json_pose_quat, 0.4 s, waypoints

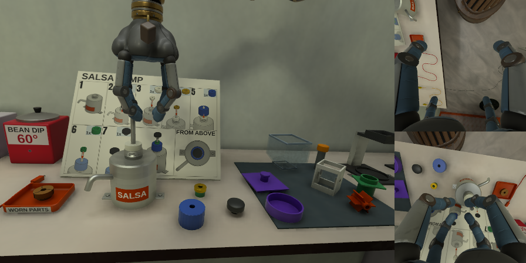R 537 97 973, 0 0 -100, 87 50 0, 39, tips 0 -30 177, 28 0 177, 0 29 177, -29 0 177. L 338 480 1086, 8 -3 -100, -91 -40 -6, 195, tips 0 110 179, 110 0 179, 0 -110 179, -110 0 179. Base. Camera 103 217 1062, 83 -48 -28, -48 -87 7
{"right": {"position": [0.537, 0.097, 0.973], "rotation": [0.000, 0.500, 0.866, 0.000], "gripper": 0.039, "thumb": [0.000, -0.030, 0.177], "index": [0.028, 0.000, 0.177], "middle": [0.000, 0.029, 0.177], "ring": [-0.029, 0.000, 0.177]}, "left": {"position": [0.338, 0.480, 1.086], "rotation": [0.007, -0.836, 0.547, -0.042], "gripper": 0.195, "thumb": [0.000, 0.110, 0.179], "index": [0.110, 0.000, 0.179], "middle": [0.000, -0.110, 0.179], "ring": [-0.110, 0.000, 0.179]}, "base": [0.000, 0.000, 0.000]}

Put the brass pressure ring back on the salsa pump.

{"right": {"position": [0.497, -0.011, 0.861], "rotation": [0.000, 0.546, 0.838, 0.001], "gripper": 0.046, "thumb": [0.000, -0.033, 0.179], "index": [0.033, 0.000, 0.179], "middle": [0.000, 0.033, 0.179], "ring": [-0.033, 0.000, 0.179]}}
